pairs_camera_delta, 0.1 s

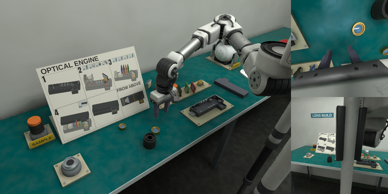R 70 68 934, -5 80 60, -77 35 -53, 50. Base. Camera 657, 5 -80 -60

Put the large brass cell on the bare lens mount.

position x=-7 y=+12 z=-19 rotation rx=-0.2 ry=+3.2 rz=+2.4 | base forward=+0 left=+0 turn_left=+0.0
